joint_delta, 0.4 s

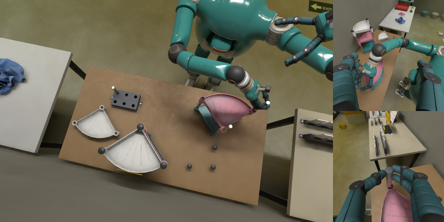R joints 108 15 -47 78 -90 61 -98, 432 291 379, -1 82 -57, 100 3 2, 10, tips 0 -13 145, 12 14 146, -12 14 146. L joints 115 78 -10 100 -57 102 -71, 325 186 638, 41 -70 -58, -86 -51 0, 126, tips 0 75 145, 12 -74 147, -12 -74 147. Torso joints 443. Base. Camera 817 -18 1208, -19 -10 -98, -41 91 -1

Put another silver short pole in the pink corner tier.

R486499487505491493495490t500514493i500486494m500488495 B500500500
